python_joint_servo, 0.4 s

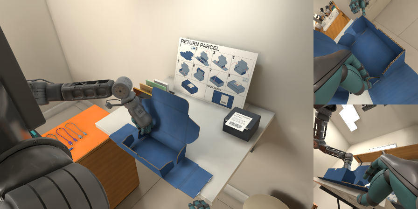R joints -16 30 -7 72 155 -84 -132, 355 -246 813, 47 84 -26, 13 22 97, 41, tips 15 19 124, 21 75 125, 4 75 125, -12 75 122. L joints 43 40 -60 102 64 -70 -45, 490 118 870, 18 23 -96, 1 97 24, 0, tips 16 -39 123, 21 -52 125, 5 -51 124, -12 -51 120. Torso joints 392. Base. Camera 30 -448 1525, 58 57 -58, 66 -74 -8
right.servo_j([-0.280, 0.518, -0.120, 1.256, 2.708, -1.460, -2.301])
right.gripper.move(0.041)
right.move_thumb(0.015, 0.019, 0.124)
right.move_index(0.021, 0.075, 0.125)
right.move_middle(0.004, 0.075, 0.125)
right.move_ring(-0.012, 0.075, 0.122)
left.servo_j([0.754, 0.692, -1.050, 1.782, 1.120, -1.215, -0.778])
left.gripper.move(0.000)
left.move_thumb(0.016, -0.039, 0.123)
left.move_index(0.021, -0.052, 0.125)
left.move_middle(0.005, -0.051, 0.124)
left.move_ring(-0.012, -0.051, 0.120)
torso.move(0.392)
base.move(0.000, 0.000, 0.000)

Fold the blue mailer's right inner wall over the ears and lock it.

right.servo_j([-0.228, 0.479, -0.114, 1.179, 2.658, -1.504, -2.293])
left.servo_j([0.754, 0.692, -1.053, 1.776, 1.122, -1.220, -0.780])
left.move_thumb(0.018, -0.076, 0.102)
left.move_index(0.019, -0.026, 0.110)
left.move_middle(0.005, -0.044, 0.120)
left.move_ring(-0.012, -0.049, 0.120)
